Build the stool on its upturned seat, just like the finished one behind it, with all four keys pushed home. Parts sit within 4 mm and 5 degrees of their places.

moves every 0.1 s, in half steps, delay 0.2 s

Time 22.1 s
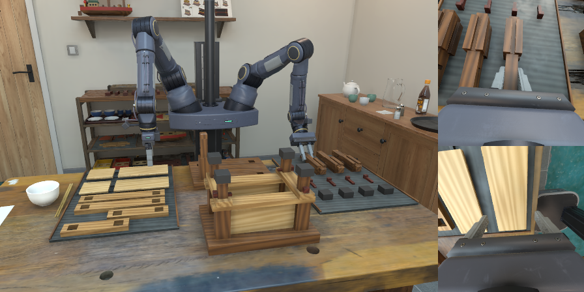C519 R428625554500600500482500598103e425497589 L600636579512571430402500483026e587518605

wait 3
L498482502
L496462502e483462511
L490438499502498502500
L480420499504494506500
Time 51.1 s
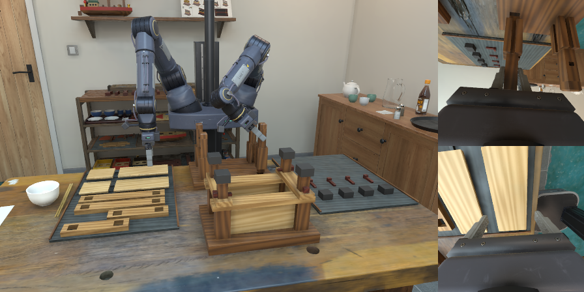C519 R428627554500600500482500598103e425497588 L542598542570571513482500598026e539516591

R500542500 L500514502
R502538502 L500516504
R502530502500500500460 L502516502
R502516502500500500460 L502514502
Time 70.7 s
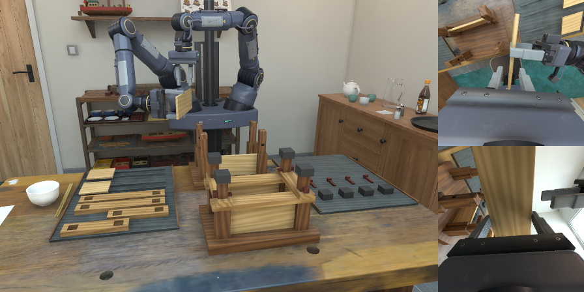C519 R465567557598500483500400500087e398497602 L465550566500600500401500517035e527488614

L500532504500502500500
L500536504
L502532504e503510488
L502524502
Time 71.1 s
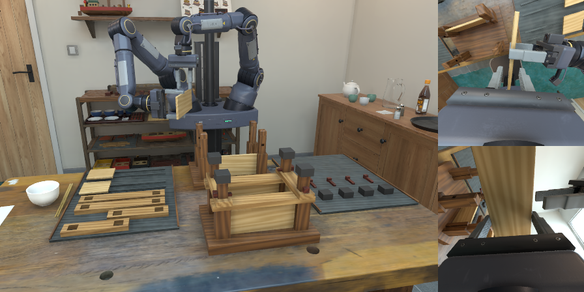C519 R465567557598500483500400500087e398497602 L465555566500600500402500518035e527489613

L502514502
L502504502
hold
L502498502498500500465
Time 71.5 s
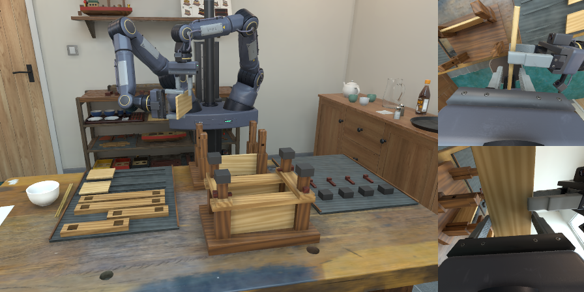C519 R465567557598500483500400500087e398498603 L465560566500600500402500518035e527490612

hold
L502498504500500500500
hold
L502498502
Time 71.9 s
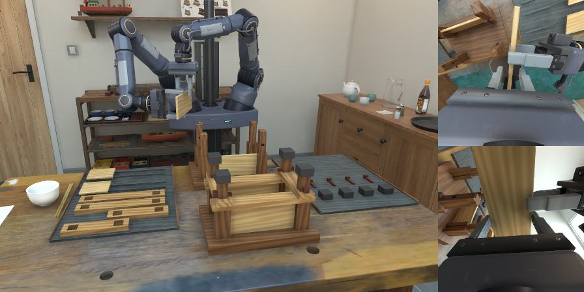C519 R465567557598500483500400500087e398498603 L464560566500600499402500518033e527490612

hold
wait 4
R502500502500500500523
hold
hold
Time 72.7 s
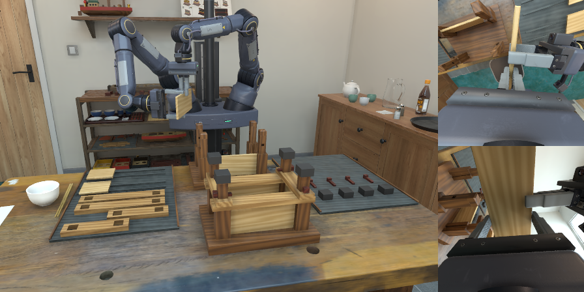C519 R465567557598500483500400500087e398498602 L465560566500600500402500518007e527490612

hold
hold
hold
R492498505
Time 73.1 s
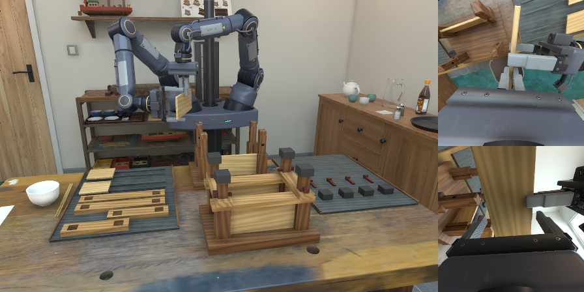C519 R465567557598500483500400500110e398498602 L464560566500600500402500518007e527490612

R475498508
R453498509496496504493 L508496499498504500500
R433498511489488511500 L521492490496510500500
R425498508480476521500 L540486479494522498500
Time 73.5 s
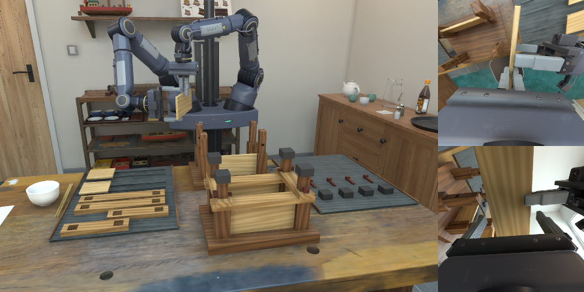C519 R461567558599500483500400500110e397498603 L465560566500600500402500518007e527490612

R434500503472466528500 L560480470492536497500
R440502499465460534500 L576480470492548495500
R444500498463460535500 L586484478494556496500
R440500496465460535500 L585494496498562496500
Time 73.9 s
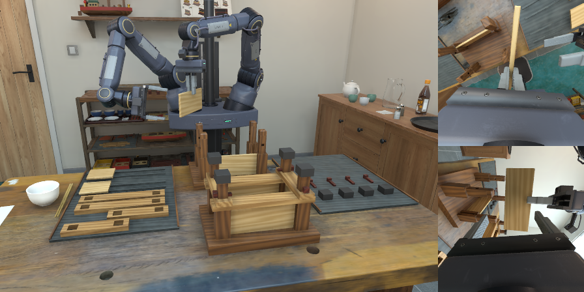C519 R445567558599515501515403518103e396496606 L474557560501600495408503538007e533488613

R438504495465458535500 L583502510502564496500
R438506495465458535500 L577510522504564496500
R436506493465458535500 L574518532506564498500
R438508491465460535500 L567522537506560498500
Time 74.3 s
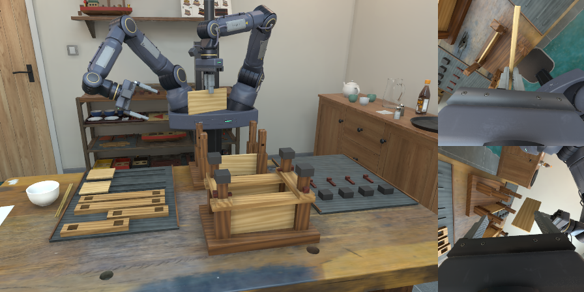C519 R430568557584548524529421554103e399495604 L494557561501600494440505580007e551485617

R436512491465460536500 L561522537506556498500e557502514
R434522491465460535500e504494502 L550526530506544498500e544506507
R435536489465460534500 L531532518504528500500
R433558487465460536500 L515538511502514500500
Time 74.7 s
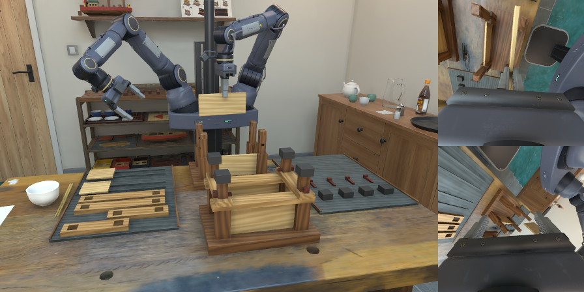C519 R416571554560574530526446580103e401494604 L507563567500600499476501597007e563485620

R435578485465462534500 L506538504
R439598485467462534500 L502542502
R439612485470464532500 L500548502500500500500
R441618486470464532500 L502562502
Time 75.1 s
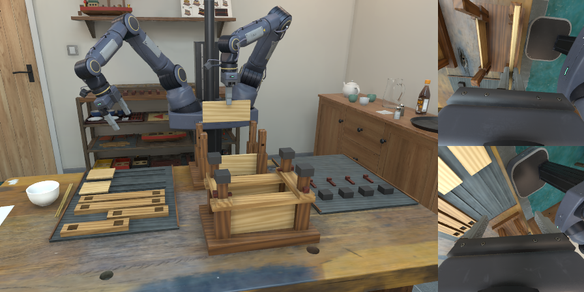C519 R401588551530593522510474596103e401494603 L509572568500600500482500598007e564487618

R445614486470466530500 L502574502
R453604488472472526500 L502572504
R467588491481480519500e486534479 L502548504
R482570497487488513500 L502526502
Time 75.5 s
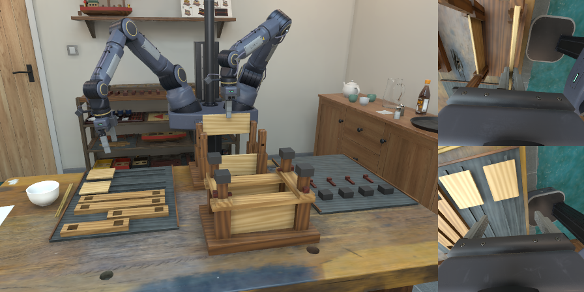C519 R389613547506600506488495599103e399500598 L509587569500600500482500598007e563492613

R492554499 L502516502
R500532502 L502508502
hold
hold
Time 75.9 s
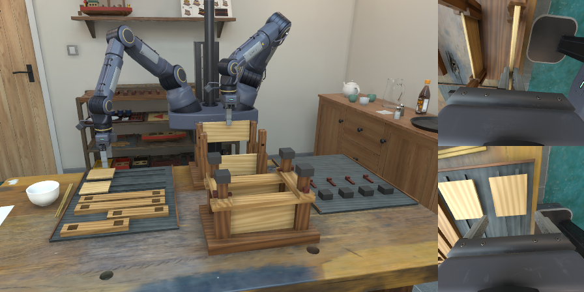C519 R386626546500600500482500598103e398506594 L509592569500600500482500598007e562493611

L502498502
R500498502
hold
R502498502
R502506502 L502502502
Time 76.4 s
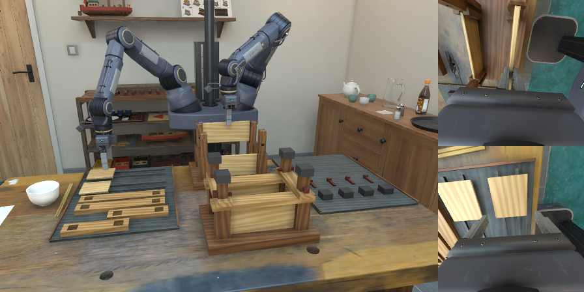C519 R386626546500600500483500598103e397506594 L509592569500600500482500598007e562493611

R502520502 L502510502
R502532502 L502516502
R502540500 L502518502
R500532500 L502512502
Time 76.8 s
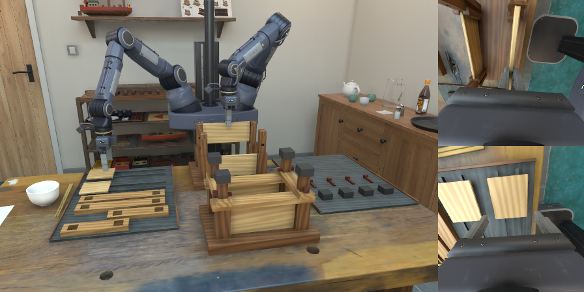C519 R386629546500600500483500598103e397509592 L509593568500600500482500598007e562494610

R502514502
hold
R502496502
hold
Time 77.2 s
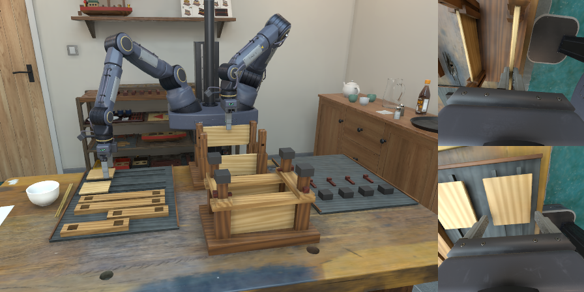C519 R386635546500600500483500598103e397512590 L509596568500600500482500598007e562495609

R500506502 L502506502
R502518502 L502520502
R502518502498498500460 L500536502
R500510502498498500460 L500546502
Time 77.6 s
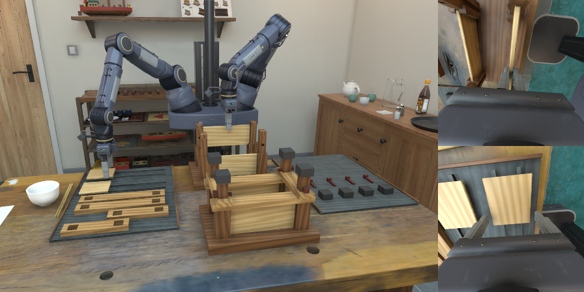C519 R386635546500600500483500598103e397513590 L509596569500600500482500598007e562495609

R500500502500500500460 L502550504
L502552504e496532472
L502548502e496532474
R502498502500500502460 L502538502e494524479
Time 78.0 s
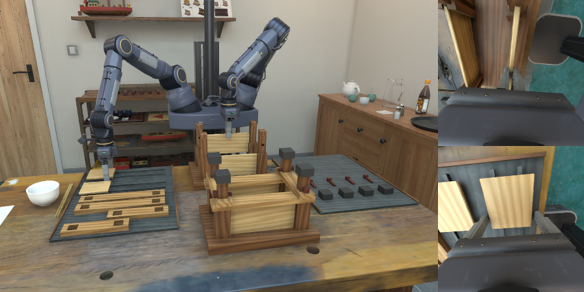C519 R386638546500600500482500598096e396515589 L509607569500600500482500598007e560501603

R502498502500500502490 L502528502e493518485
R502498502500500500490 L502520502e495512490
R502500502500500500490 L502510502e496508494
Le498504498
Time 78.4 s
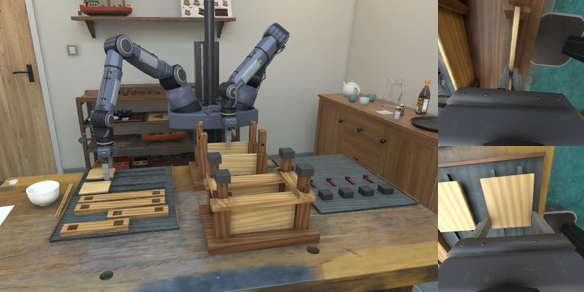C519 R386638546500600500482500598087e396514589 L509616569500600500482500598007e559505600

hold
hold
hold
hold
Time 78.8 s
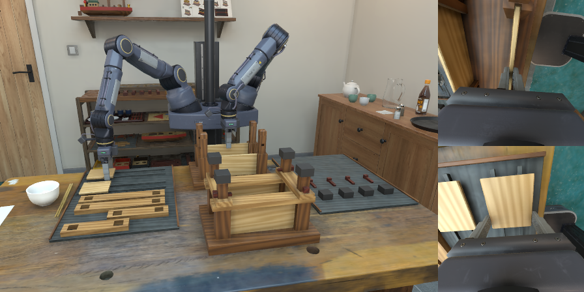C519 R386638546500600500482500598087e396514589 L509616568500600500482500598007e559505600

hold
L502498502
hold
hold
hold
L500498502500500500515
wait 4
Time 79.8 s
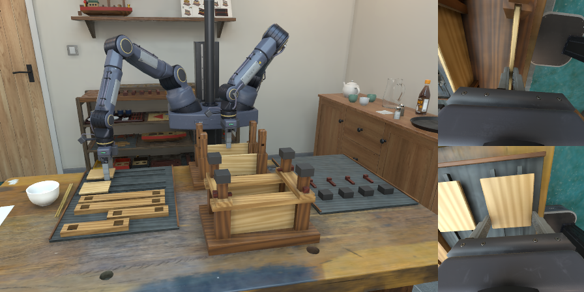C519 R386638546500600500482500598087e396514589 L509616568500600500482500598007e559505599

L502500502
R502492502 L502492502500500500513
R502476502 L502476502
R508456501504504496500 L502450502
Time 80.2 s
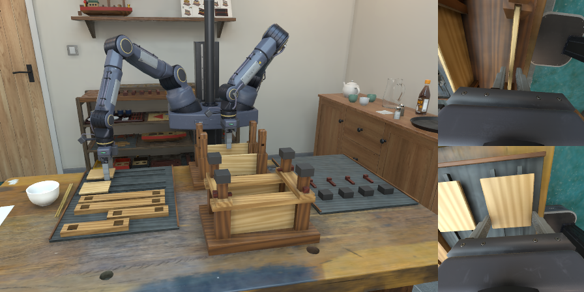C519 R386638546500600500482500598087e397514589 L509616568500600500482500598035e559505600

R520442498513512489500 L504420502
R536440495524522480500 L502394502
R549452492532530472500 L502378502
R557468492536536469500 L492374503500496500500
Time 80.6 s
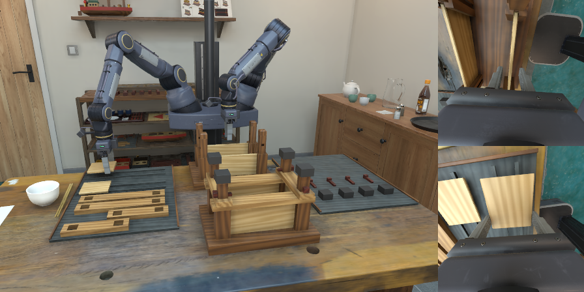C519 R390627545508599509491491599087e398510591 L509599568500600500482500598035e562497607

R559472490539538467500 L474374502498486502500
R559470490539536465500 L458378503498478502500
R561468493537536467500 L446384504498472502500e474476520
R563464495539538467500 L436390503498462504500
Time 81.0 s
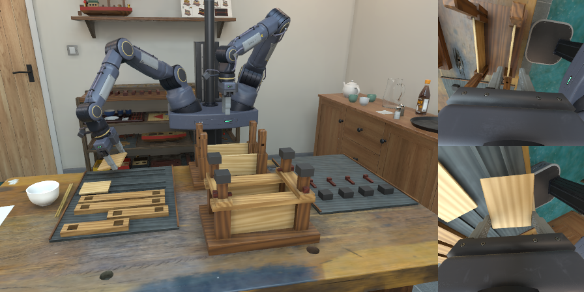C519 R402620542537588530512464592087e397521585 L504573569500600499473501596035e561487617

R562462497539538467500 L430412503500452504500
R566458499537538467500 L422434500502442502500
R568454501536538469500 L420458498502436502500
R568448505536540469500 L426472496502436502500
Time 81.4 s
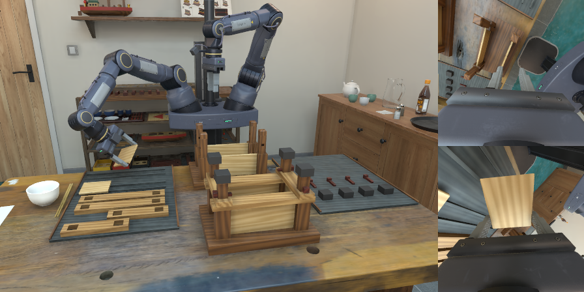C519 R416612541566565537523435573087e396530582 L489553569498600498442501581035e551484619

R570446509536540469500 L436480495502436500500
R573440514536542469500 L438482495502436498500
R575436518534540470500e476466532 L442486494502438498500
R576430528534540470500 L452494496502446500500
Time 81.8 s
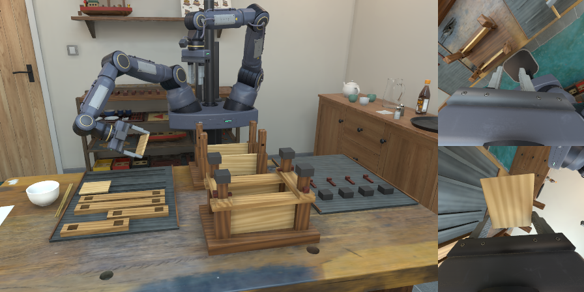C519 R431601542589537528523413544087e393528585 L473548567499600499411500545035e536485616

R580424536532542472500 L470510500502466500500
R581418544528542474500 L488518499500484500500
R580418552526540476500 L498512500
R572424550522534480500
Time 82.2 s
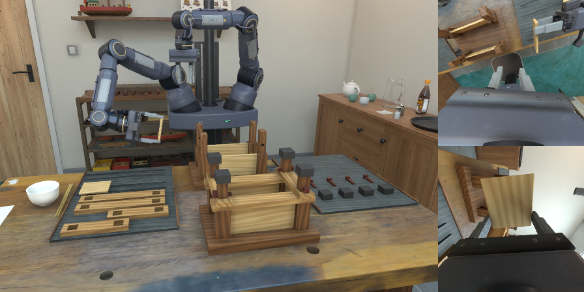C519 R448585549599513504512402515087e389515595 L465549566500600500402500518035e527488614

R563434537515526483500 L502500504500500502500
R552446524509516489500
R541458511504508494500 L502498502500500500500
R528470504
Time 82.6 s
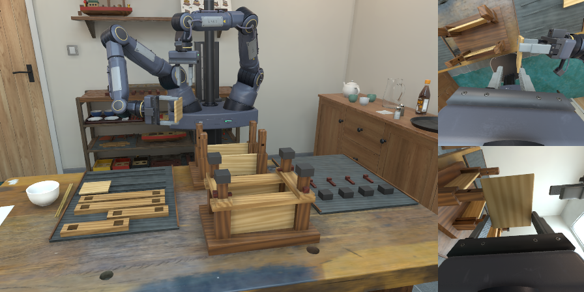C519 R462570557599501484501400500087e390503604 L465550566500600500401500517035e527488614

R514484503
hold
hold
L500510502
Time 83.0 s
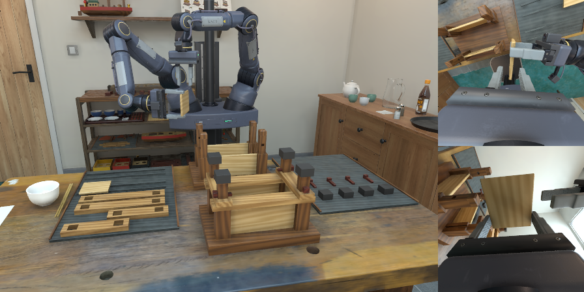C519 R465567557599500483500400500087e391501606 L465550566500600500402500517035e527488614

L498522504
L498532504
L498536504
L500532504
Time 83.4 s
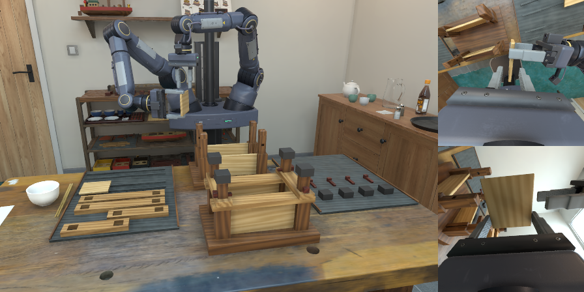C519 R465567557599500483500400500087e391501606 L465554566500600500402500517035e527488614

L502524504
L502512502
hold
hold
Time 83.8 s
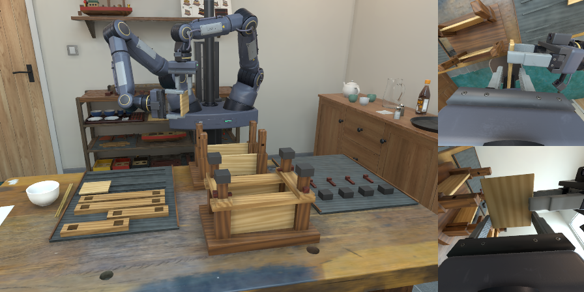C519 R465567557599500483500400500087e391501606 L464560566500600500402500517035e527489613

L502498502500498500465
hold
hold
hold
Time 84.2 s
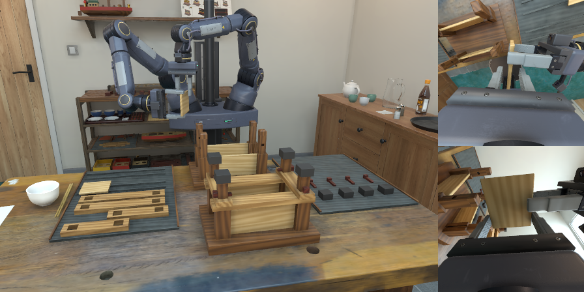C519 R465567557599500483500400500087e391501606 L464560566500600500401500516028e527489613

hold
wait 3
R504500502500500500523
hold
R504498502
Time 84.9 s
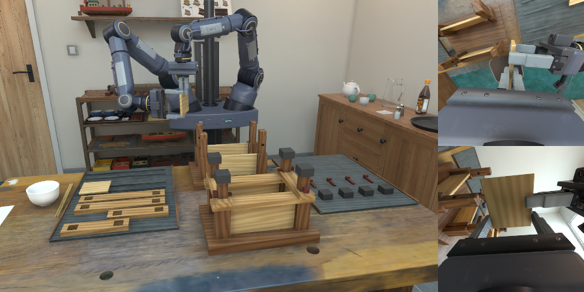C519 R465567557599500483500400500087e391501606 L464560566500600500401500516007e527489613

L500498504
hold
hold
R492498503
